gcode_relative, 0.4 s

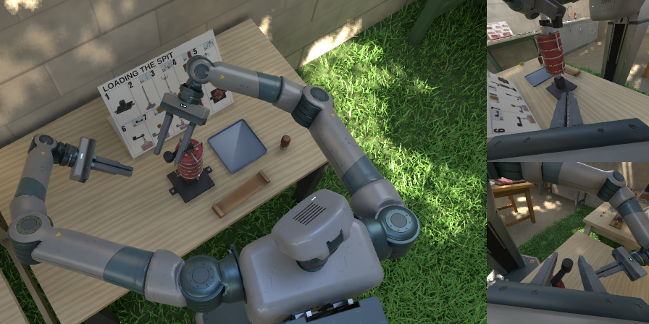R 474 245 1024, -63 53 -57, 65 76 -1, 52. L 524 373 858, -30 -84 -46, -94 34 0, 4. Base. Camera -117 276 2338, 36 -16 -92, -27 -96 6

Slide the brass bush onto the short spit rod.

T1 G91 G1 X10.5 Y-33.0 Z54.1 A-0.1 B-0.3 C-8.5 S51.5
T2 G91 G1 X0.0 Y0.4 Z-0.2 A0.0 B0.0 C0.0 S7.0
